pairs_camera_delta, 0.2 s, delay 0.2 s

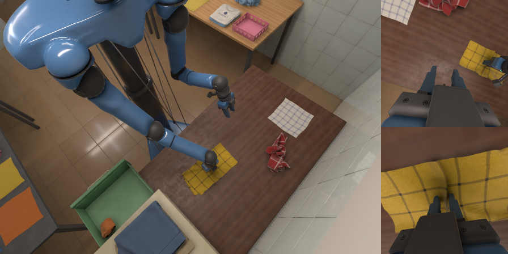R 122 255 1219, 9 42 90, -77 61 -21, 24. L 222 -83 1102, 36 57 74, -58 76 -30, 40. Base. Camera 1232, -8 -42 -90

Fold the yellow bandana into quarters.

R: position x=-2 y=+1 z=+3 grip=-7 | L: position x=+0 y=+0 z=+0 | base forward=+0 left=+0 turn_left=+0.0
